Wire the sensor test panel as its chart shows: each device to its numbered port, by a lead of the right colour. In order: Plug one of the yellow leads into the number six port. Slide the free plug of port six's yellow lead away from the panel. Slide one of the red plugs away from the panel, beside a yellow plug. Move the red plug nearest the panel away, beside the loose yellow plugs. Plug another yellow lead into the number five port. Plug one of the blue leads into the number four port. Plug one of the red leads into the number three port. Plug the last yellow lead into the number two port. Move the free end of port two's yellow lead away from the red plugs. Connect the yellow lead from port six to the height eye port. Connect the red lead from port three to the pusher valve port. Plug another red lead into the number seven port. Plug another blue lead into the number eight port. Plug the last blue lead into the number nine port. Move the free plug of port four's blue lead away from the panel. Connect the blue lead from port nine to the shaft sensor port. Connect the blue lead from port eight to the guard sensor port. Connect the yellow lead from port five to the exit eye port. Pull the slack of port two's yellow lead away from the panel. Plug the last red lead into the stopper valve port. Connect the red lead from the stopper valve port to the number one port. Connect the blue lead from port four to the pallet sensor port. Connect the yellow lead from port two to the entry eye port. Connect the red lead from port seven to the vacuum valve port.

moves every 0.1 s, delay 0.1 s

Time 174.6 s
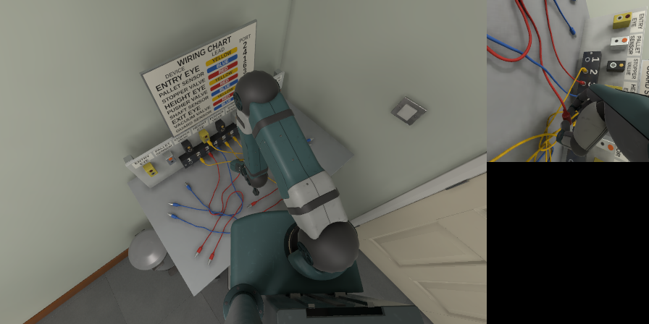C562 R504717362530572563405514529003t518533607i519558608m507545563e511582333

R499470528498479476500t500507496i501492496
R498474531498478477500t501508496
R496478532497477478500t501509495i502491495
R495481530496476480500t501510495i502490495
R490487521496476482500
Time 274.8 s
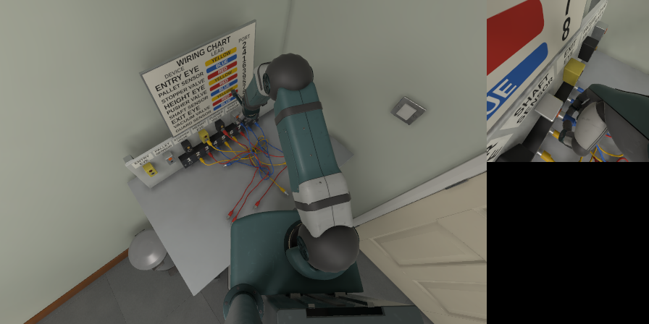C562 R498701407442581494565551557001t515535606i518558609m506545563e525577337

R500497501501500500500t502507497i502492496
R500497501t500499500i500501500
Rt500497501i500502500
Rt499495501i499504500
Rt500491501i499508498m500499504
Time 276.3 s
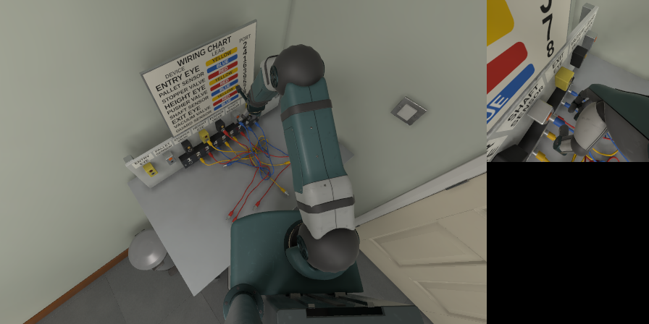C562 R503695406442581496566550557017t517525606i517570608m506543574e529571334

R542495482505490494500
R550502480507486492500
R555506479508484490500
R559506478508484488500
R560503478508484487500
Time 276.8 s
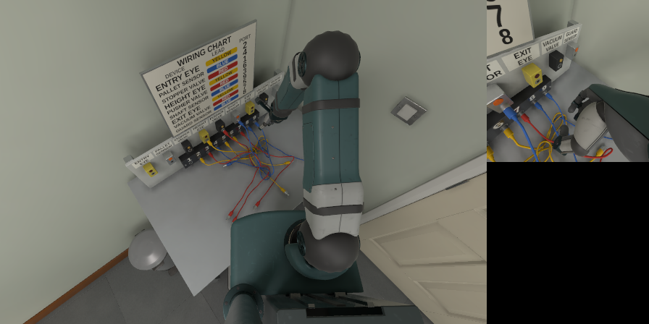C562 R530694395455589495556533576017t517525606i517570608m506543574e540563330

R560502478507485485500
R560503478507485484500
R560505477506486483500
R558511478504487483500
R555518479503488483500
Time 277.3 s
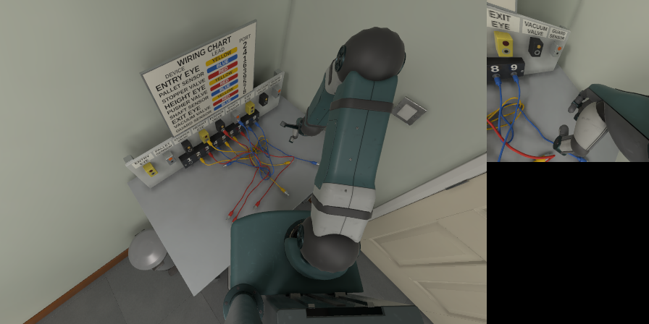C562 R559695384480598498541510591017t517525606i517570608m506543574e556559327

R552527481502489483500
R548534482502491484500
R544540484501492485500
R540544484500493486500
R533543487500494488500
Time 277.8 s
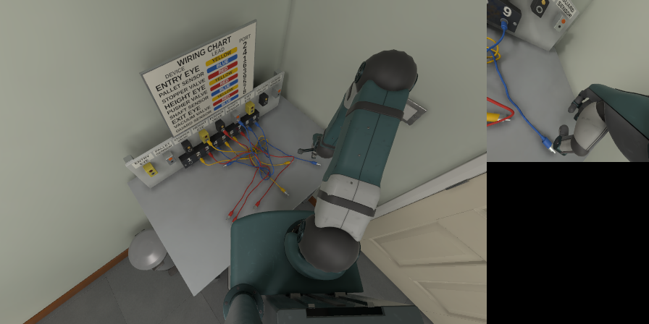C562 R586711375510600500524497597017t517525606i517570608m506543574e572572331

R525540490500495490500
R516533493500497494500
R508526496500499497500
R504516498
hold
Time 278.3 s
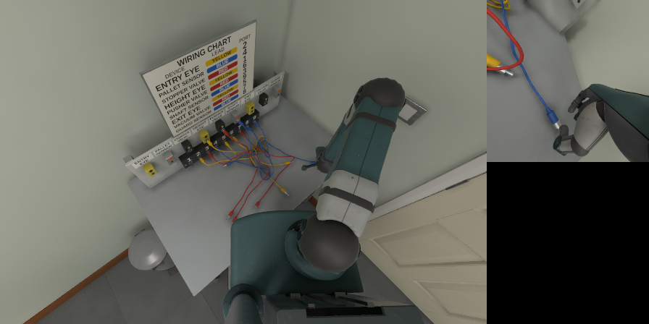C562 R598731370524597501516495599017t517525606i517570608m506543574e581592336

hold
R497500500500492493500
R494501501500485486500
R492503502500481482500
R492504502500481481500
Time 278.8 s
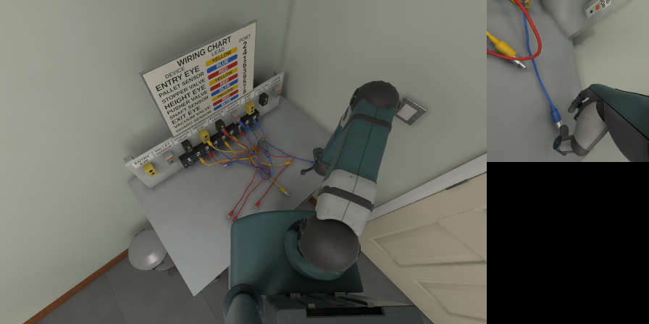C562 R597732371537593506501494600017t517525606i517570608m506543574e581595337

R494508501500486486500
R496511501501492492500
R498512500
R499511500500499499500
R500507500
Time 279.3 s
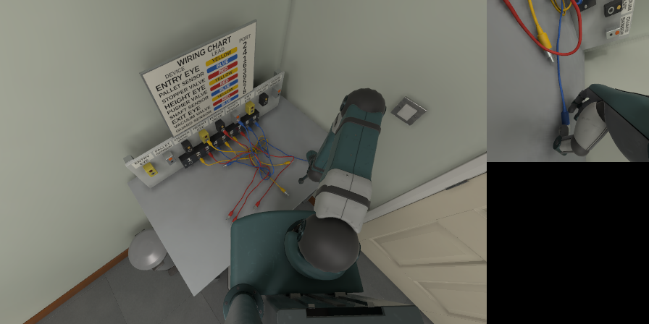C562 R595736371551585514481495598017t517525606i517570608m506543574e578602340

hold
hold
R500501500t502504501i500495500
R500500500
Ri500495500
Rt501502500i501495500
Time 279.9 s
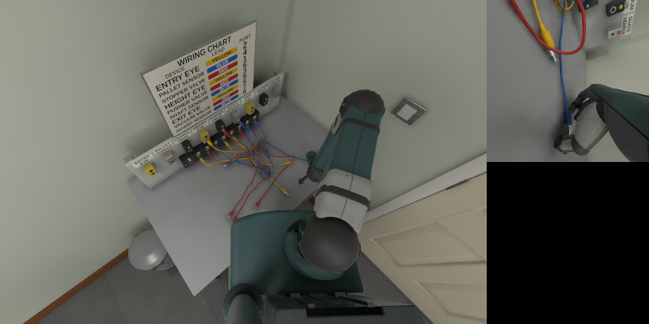C562 R595737372551585514481495598012t516527606i517566608m506543574e579604340

Rt501502500i501495500
Rt501502500i501495500
R500500500t501503500i500495500
Rt501501500i499500500
Rt500502499i500497498m500500499
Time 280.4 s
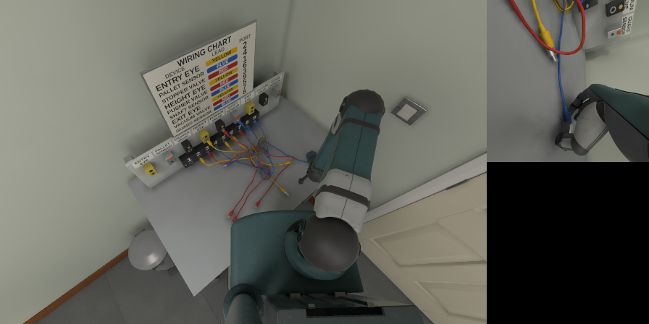C562 R595737372551585514481495598006t517530606i518560608m506543574e579603340

R500500500t501505497i501494496m500500497
R500495500t501504498i501495497
R500490500i501496499m500500497
R500486500t500503499m500500497
R500486500m500500497
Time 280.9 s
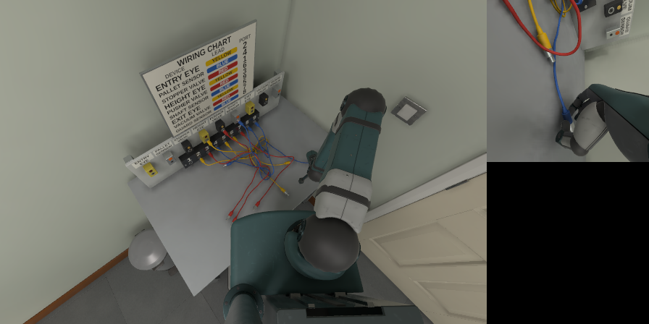C562 R595735371551585514481495598003t518532606i519558607m506543571e578602340

R500491500m500500497
hold
Rm500500497
R500500500
R500499502500499499500m500500497
R500494512496494496500
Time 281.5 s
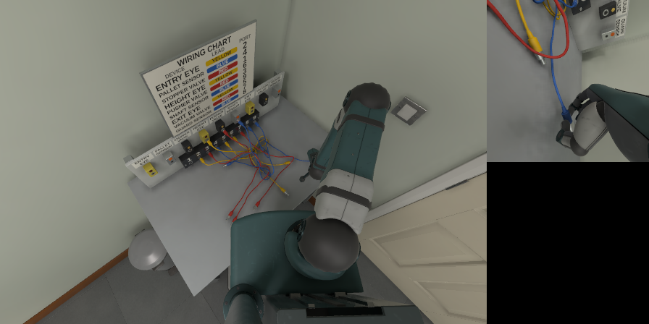C562 R595731371551585514481495598003t518533606i519559608m507543566e578598339

R500488525492488492500
R499482535489482488500i501495498m500501499
R498479540486478486500t500504498i501494498
R494477542485475484500t500505497i501493497m500501499
R491477540485473484500t500506497i501492496
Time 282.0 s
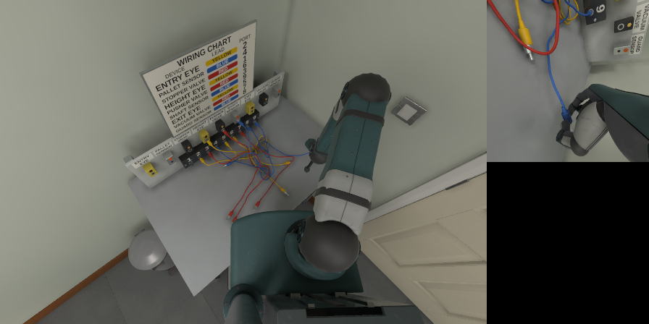C562 R595724385561577516458515590003t518533606i519559608m507544563e573590339

R488477537486472485500t501507496i501492496
R486478534486472485500i501491495
R484479532487472486500t501508496
R483479531488471486500
R482480530488471487500
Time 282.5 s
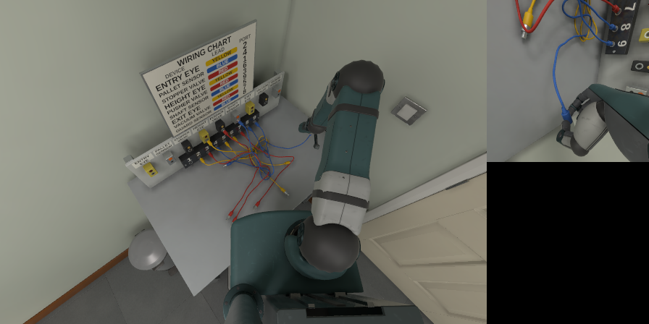C562 R590712405570564532430551551003t517533606i518558607m507545563e565582339

R481481530488470487500
R480483529488470488500
R480485528489470489500
R479486528490469489500
R478487528490469490500
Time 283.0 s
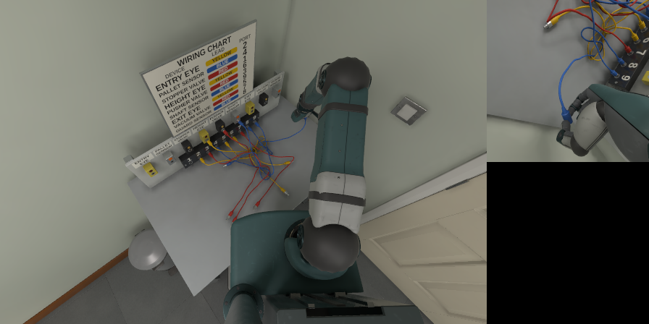C562 R579702422559558556432573496003t517533606i518558607m507545563e558582340

R476490527491471492500
R475493527492474493500
R474498525494477494500
R475502523496481496500t501507496i502492496
R478505521497487497500t500503497i501495498
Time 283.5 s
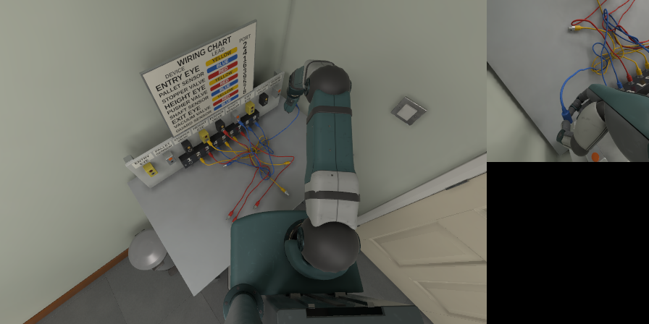C562 R566697437535561571457578455003t517534606i518558607m507545563e551590344

R482506518498492499500t500502498i500497499
R486507514500495499500
R491506510i501496498
R496503506500499500500i501495498
R499501502
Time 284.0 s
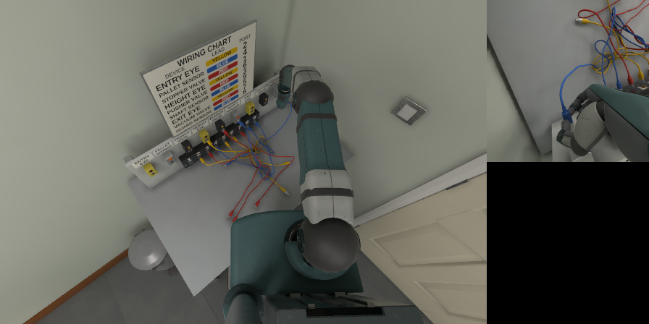C562 R556701446526562574466577446003t517534606i518559608m507545563e547603346

hold
hold
hold
hold
hold
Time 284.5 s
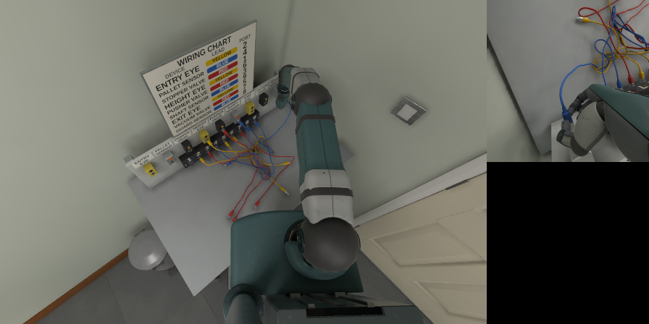C562 R556701446526563574467577446003t517534606i518559608m507545563e547604347

hold
R497500504501500500500
R494500507502499500500
R493500508
R494499508
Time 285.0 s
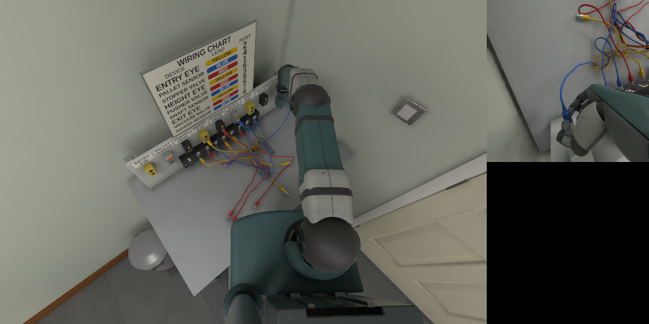C562 R555701448525562575467578447003t517534606i518559608m507545563e547605347

R495500506
R496500506
R497500504i501494497
R498500502500500500500t498503498i501493496
Rt499504498i502492496
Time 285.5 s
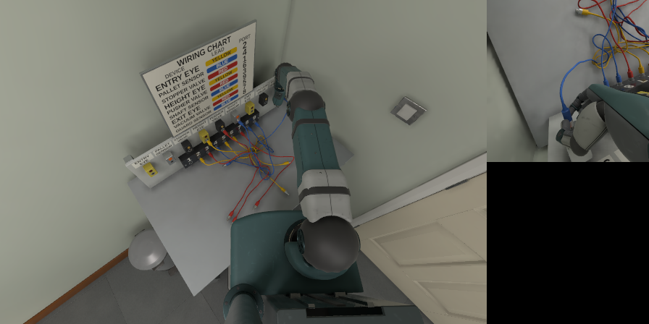C562 R552701451525561575467578447003t518534606i518559608m507545563e545611347

Rt499505498i502492496
Rt499506497i502491495
Rt499507496
Ri501491495
Ri501490495
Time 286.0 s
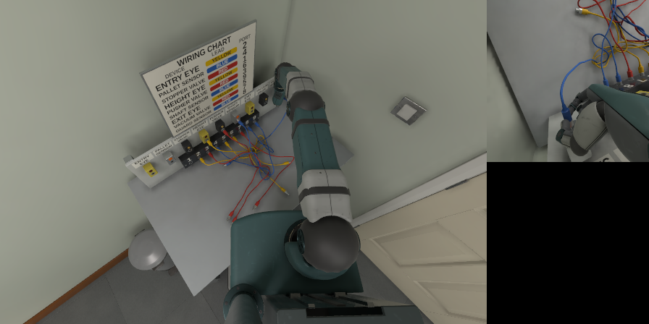C562 R552701451525561575467578447003t519534606i519558607m507545563e545611347

R499501501t499513493i502485491m500500501
R499502503t500517490i503482488
R497503505t500519489i503481488
R495502507
R495501507m500500499
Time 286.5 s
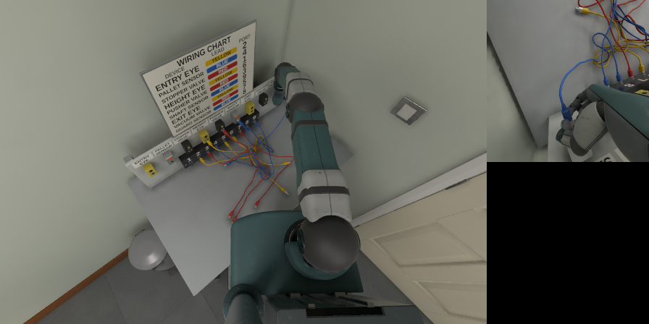C562 R552701452525561575467578447002t519534605i519557607m506545563e545613348

R494501507t500518490
R494501507500500500500
R495501505
Rt500518490
R498500504
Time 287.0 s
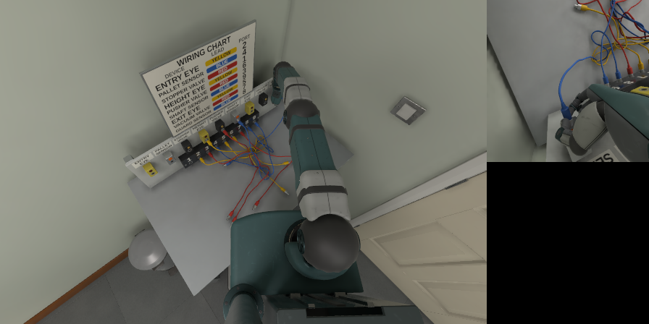C562 R550701454525562575466578447001t520535605i519557607m507545563e544619348

hold
hold
hold
hold
R499500502t499511495i502488494
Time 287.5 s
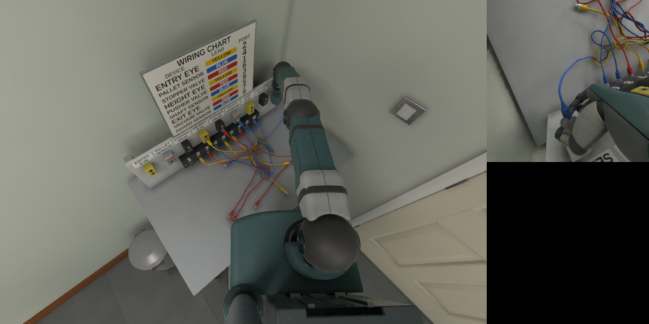C562 R550702454525562575466578447001t521535605i519558607m507545563e544619348

R500500501t500502499i500497499
Rt500498500i499501500
R501501500499500500500t499496500i497502499
Rt498493501i499507499m500500502
Rt496492503i499508500m500499506
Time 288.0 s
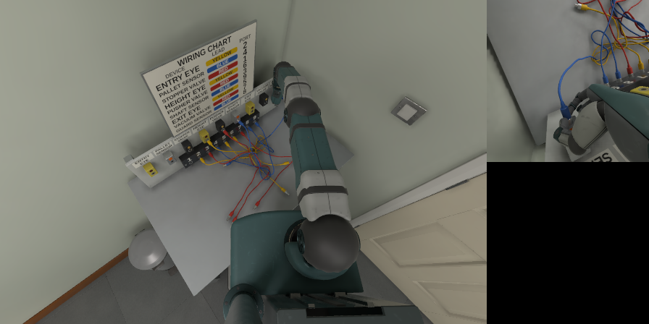C562 R551701454525562575466578447005t522533605i520560608m507545563e545618347

R501500500t495493502i498506500
R501498499t494495501i499502500m500500506
R499495496t493497500i499500500m500500506
R499492490
R503490482500500500500t495500500m500500503
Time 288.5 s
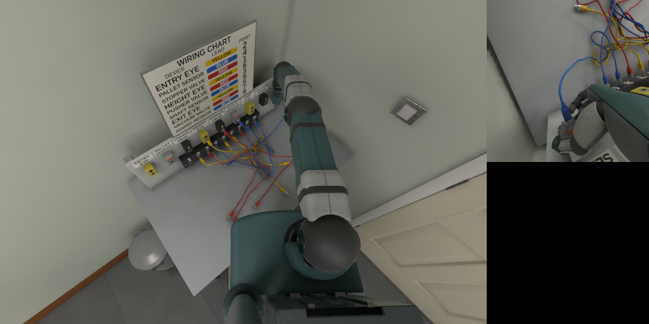C562 R551701453525562574466578447017t518523607i518567607m507544571e545615347

R507489477500502500500t498502500
R512490472501505501500t502503500
R514492468502510502500t504503499
R514496465505517505500
R512500463508523507500
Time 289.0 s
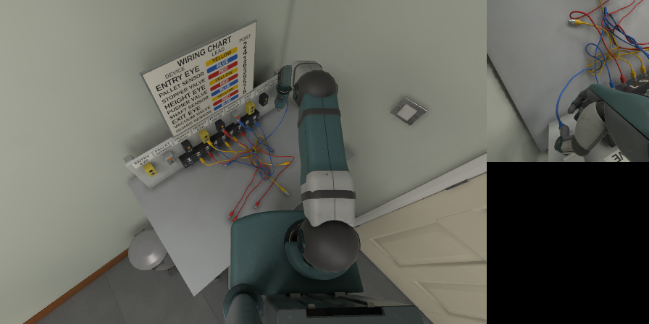C562 R555696440530560574461578452015t516526607i517567607m507544574e547591344

R509503460510528510500t500501500
R507506459511531513500
R504510458512532515500
R501514457513531516500
R498517456513530518500
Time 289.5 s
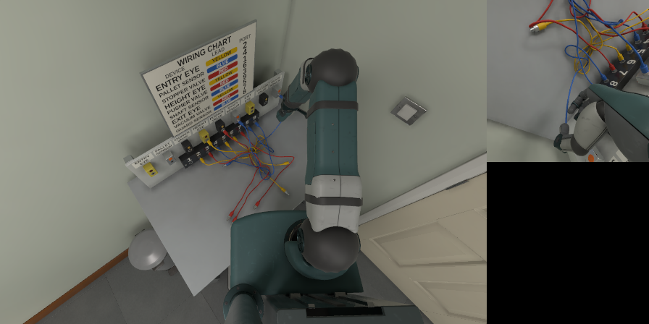C562 R561698418554556563431572496013t517527606i517567607m507544574e548575338

R495519457513529519500
R494522457514528521500
R494523458513526521500
R494522461512523520500
R494521466511519519500
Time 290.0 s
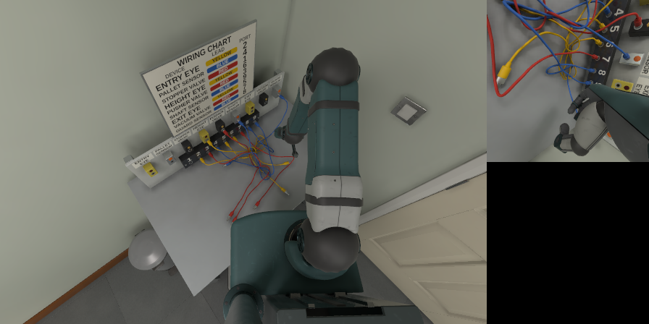C562 R559708396562563547422542546013t517527606i517567607m507544574e549576338

R494522471510516516500
R495522476508513514500
R496521479507511513500
R496519481506509511500
R496517483505507509500
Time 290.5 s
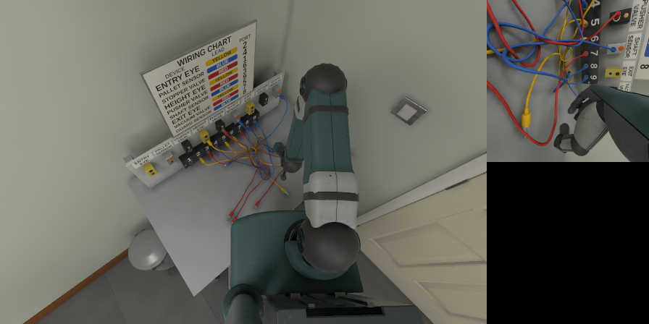C562 R556720380554574540433508574013t517527606i517567607m507544574e549589343

R497513488504505507500
R499506494502503504500
hold
R500500500
hold
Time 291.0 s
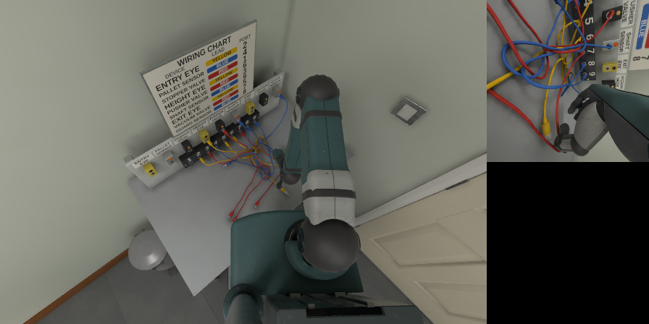C562 R554726373548578540441495581013t517527606i517567607m507544574e549597345

hold
hold
hold
hold
hold
